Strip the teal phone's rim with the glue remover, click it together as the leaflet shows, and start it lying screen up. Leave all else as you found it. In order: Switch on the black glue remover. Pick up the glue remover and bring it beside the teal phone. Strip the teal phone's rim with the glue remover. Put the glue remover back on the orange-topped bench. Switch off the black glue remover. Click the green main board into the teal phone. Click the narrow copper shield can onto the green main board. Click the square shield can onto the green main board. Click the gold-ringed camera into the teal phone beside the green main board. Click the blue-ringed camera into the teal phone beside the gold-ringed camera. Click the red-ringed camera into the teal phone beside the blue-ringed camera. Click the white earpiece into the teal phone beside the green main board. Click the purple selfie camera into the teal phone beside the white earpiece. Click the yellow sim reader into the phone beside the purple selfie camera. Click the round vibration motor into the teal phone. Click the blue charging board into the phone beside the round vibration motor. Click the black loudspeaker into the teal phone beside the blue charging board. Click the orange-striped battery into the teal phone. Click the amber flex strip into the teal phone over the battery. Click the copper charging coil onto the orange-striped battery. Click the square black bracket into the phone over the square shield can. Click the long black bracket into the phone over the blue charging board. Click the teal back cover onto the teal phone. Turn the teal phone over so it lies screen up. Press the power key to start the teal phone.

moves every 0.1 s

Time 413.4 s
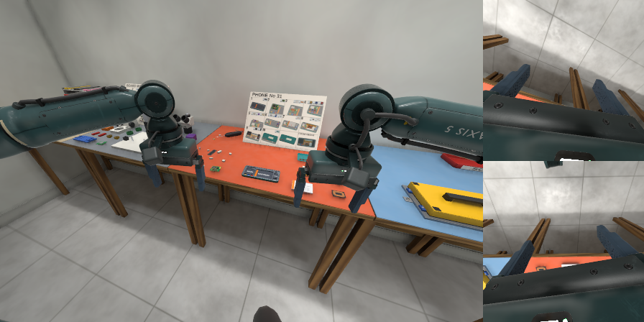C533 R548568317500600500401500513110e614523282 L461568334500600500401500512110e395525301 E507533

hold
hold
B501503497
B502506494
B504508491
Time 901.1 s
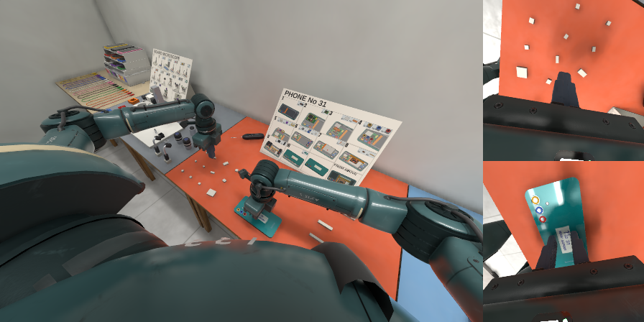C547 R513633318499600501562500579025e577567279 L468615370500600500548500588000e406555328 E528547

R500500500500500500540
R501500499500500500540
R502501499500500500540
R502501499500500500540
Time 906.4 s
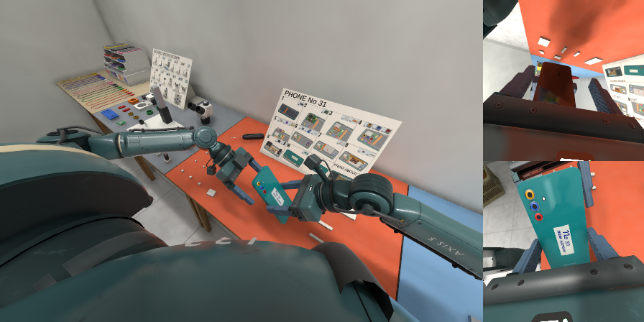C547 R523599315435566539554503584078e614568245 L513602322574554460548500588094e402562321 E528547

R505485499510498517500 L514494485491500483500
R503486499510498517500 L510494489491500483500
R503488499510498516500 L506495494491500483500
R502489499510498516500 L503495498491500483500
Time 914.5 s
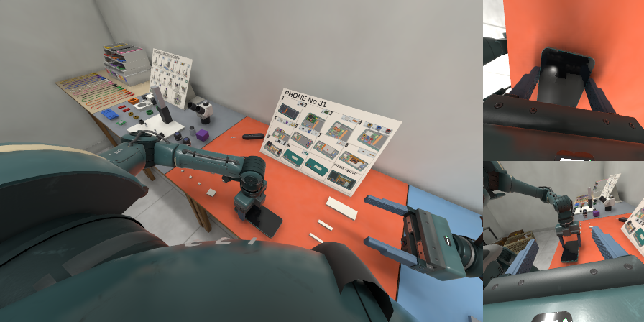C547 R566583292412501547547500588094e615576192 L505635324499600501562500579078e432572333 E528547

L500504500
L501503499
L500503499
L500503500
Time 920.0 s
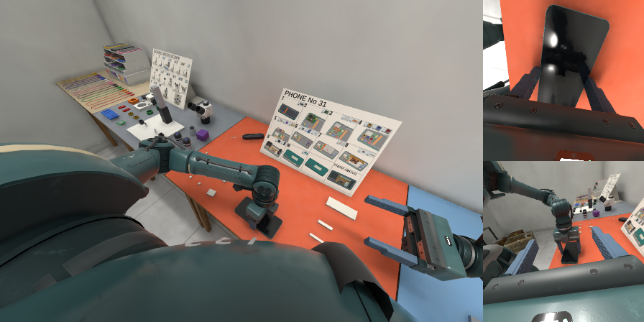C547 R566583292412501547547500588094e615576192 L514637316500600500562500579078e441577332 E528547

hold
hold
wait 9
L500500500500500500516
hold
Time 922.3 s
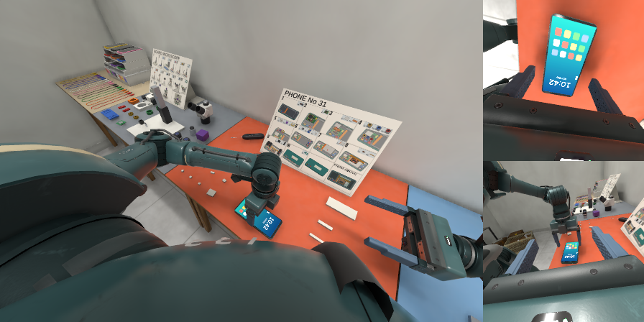C547 R566583292412501547547500588094e615576192 L512624317500600500562500578094e439571335 E528547

L474472515
L473482515
L476489513
L482494510
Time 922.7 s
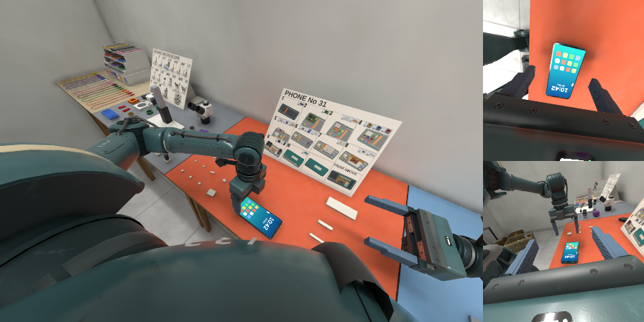C547 R566583292412501547547500588094e615576192 L502615323501600500562500578094e428564335 E528547

L489496507
L495499503
hold
hold
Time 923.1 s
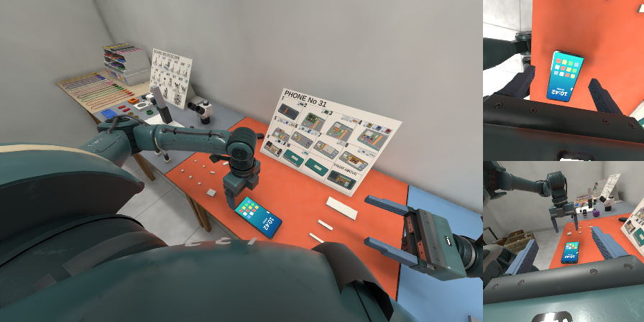C547 R566583292412501547547500588094e615576192 L499614325501600500562500578094e424563335 E528547

hold
hold
hold
hold
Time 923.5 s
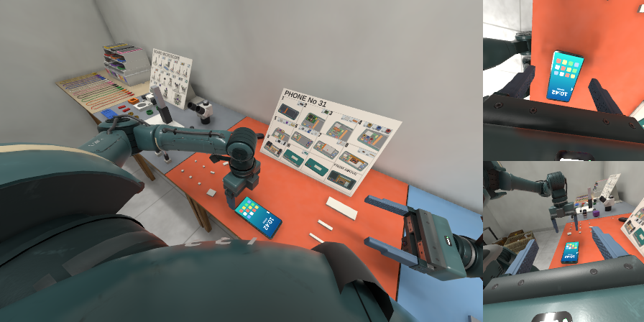C547 R566583292412501547547500588094e615576192 L499614325500600500562500578094e424563335 E528547

hold
hold
hold
hold
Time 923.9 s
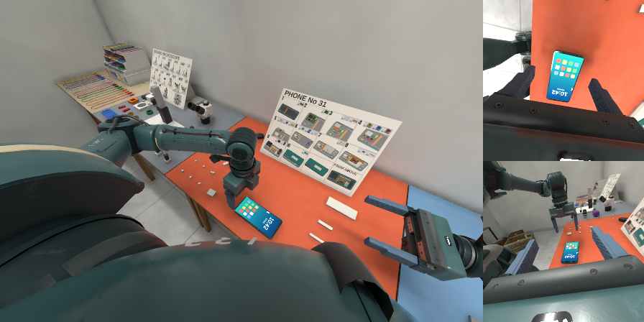C547 R566583292412501547547500588094e615576192 L499614325500600500562500579094e424563335 E528547

done
